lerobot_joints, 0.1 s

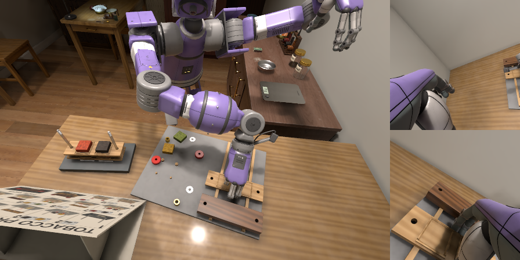R joints 124 7 -101 73 58 -88 104, 634 -3 855, 0 0 -100, 82 -57 0, 51, tips 15 14 124, 24 80 125, 6 81 125, -10 40 59. L joints 160 66 -70 106 96 -110 40, 419 300 1215, 0 0 -100, -100 0 0, 96, tips 15 12 123, 21 -106 124, 4 -106 125, -13 -107 122. Torso joints 332. Base. Camera 837 -228 1438, -61 22 -76, 29 96 4
{"right_j1.pos": 124.2, "right_j2.pos": 7.0, "right_j3.pos": -100.8, "right_j4.pos": 73.0, "right_j5.pos": 58.2, "right_j6.pos": -88.2, "right_j7.pos": 104.0, "right_grip.pos": 53, "right_thumb_x.pos": 14.8, "right_thumb_y.pos": 14.5, "right_thumb_z.pos": 124.2, "right_index_x.pos": 23.6, "right_index_y.pos": 80.0, "right_index_z.pos": 125.1, "right_middle_x.pos": 6.0, "right_middle_y.pos": 80.6, "right_middle_z.pos": 124.7, "right_ring_x.pos": -9.9, "right_ring_y.pos": 40.2, "right_ring_z.pos": 58.7, "left_j1.pos": 160.1, "left_j2.pos": 66.4, "left_j3.pos": -69.5, "left_j4.pos": 105.8, "left_j5.pos": 95.8, "left_j6.pos": -109.8, "left_j7.pos": 40.4, "left_grip.pos": 100, "left_thumb_x.pos": 15.1, "left_thumb_y.pos": 12.0, "left_thumb_z.pos": 123.1, "left_index_x.pos": 21.1, "left_index_y.pos": -105.7, "left_index_z.pos": 124.2, "left_middle_x.pos": 4.0, "left_middle_y.pos": -106.2, "left_middle_z.pos": 125.3, "left_ring_x.pos": -12.5, "left_ring_y.pos": -106.9, "left_ring_z.pos": 121.5, "t1.pos": 331.7, "forward.pos": 0.0, "left.pos": 0.0, "turn_left.pos": 0.0}

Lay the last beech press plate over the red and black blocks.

{"right_j1.pos": 126.4, "right_j2.pos": 9.7, "right_j3.pos": -99.9, "right_j4.pos": 77.2, "right_j5.pos": 59.4, "right_j6.pos": -90.0, "right_j7.pos": 103.9, "right_grip.pos": 38, "right_thumb_x.pos": 16.0, "right_thumb_y.pos": 34.4, "right_thumb_z.pos": 121.0, "right_index_x.pos": 22.7, "right_index_y.pos": 69.9, "right_index_z.pos": 124.1, "right_middle_x.pos": 5.9, "right_middle_y.pos": 70.8, "right_middle_z.pos": 122.8, "right_ring_x.pos": -9.9, "right_ring_y.pos": 40.7, "right_ring_z.pos": 57.6, "left_j1.pos": 160.1, "left_j2.pos": 66.4, "left_j3.pos": -69.5, "left_j4.pos": 105.9, "left_j5.pos": 95.9, "left_j6.pos": -109.8, "left_j7.pos": 40.5, "left_grip.pos": 100, "left_thumb_x.pos": 15.1, "left_thumb_y.pos": 12.0, "left_thumb_z.pos": 123.1, "left_index_x.pos": 21.1, "left_index_y.pos": -105.7, "left_index_z.pos": 124.2, "left_middle_x.pos": 4.0, "left_middle_y.pos": -106.2, "left_middle_z.pos": 125.3, "left_ring_x.pos": -12.5, "left_ring_y.pos": -106.9, "left_ring_z.pos": 121.5, "t1.pos": 332.1, "forward.pos": -0.2, "left.pos": -0.1, "turn_left.pos": 0.0}
